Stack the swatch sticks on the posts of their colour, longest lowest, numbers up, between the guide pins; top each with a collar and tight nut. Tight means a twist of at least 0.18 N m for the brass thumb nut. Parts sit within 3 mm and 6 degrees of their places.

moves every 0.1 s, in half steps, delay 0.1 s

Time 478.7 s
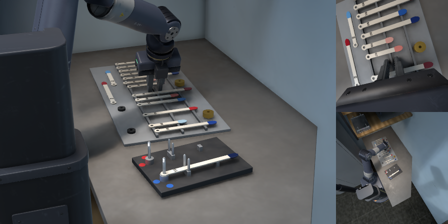C526 R494654602489590541596500526017e454556523

hold
R498486498498500500504
R498474498
R498466500498508502500
R497466503495520503500
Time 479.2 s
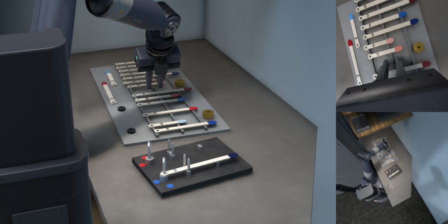C526 R494650601489591540597500526021e453556522

R494474509493528505500
R491484514493532505500
R488492516490532506500
R486496515490532506500
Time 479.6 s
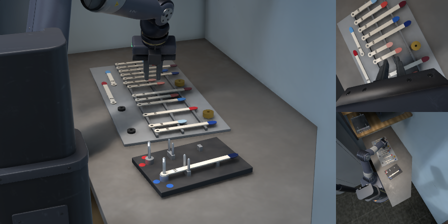C526 R493645604494593537600504504021e451555521

R489500514491534504500
R489500514491534504500
R489500514491534504500
R491500514493534505500
